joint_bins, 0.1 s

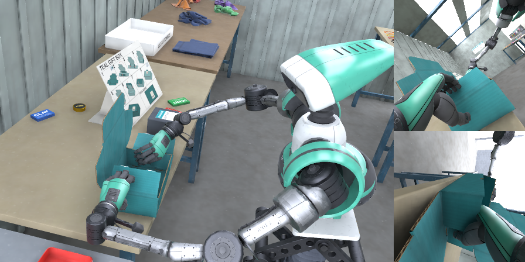R joints 70 54 -76 95 107 -26 -106, 613 -119 835, 77 18 -61, -23 97 0, 0, tips 15 38 125, 20 52 126, 5 51 123, -12 48 120, -28 50 109. L joints 59 31 -38 53 134 -83 -92, 583 128 886, 1 -76 -65, -1 65 -76, 62, tips 15 -9 125, 21 -86 126, 4 -85 125, -13 -86 122, -27 -88 109. Torso joints 204. Base. Camera 306 1054 1683, 9 -86 -50, -98 -17 12

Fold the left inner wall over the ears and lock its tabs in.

128 128 128 128 128 128 128 0 129 134 124 127 124 126 128 126 127 129 127 128 129 127 128 126 133 126 142 121 138 133 147 128 127 128 128 129 128 128 129 128 128 130 128 128 130 128 128 128 128 128
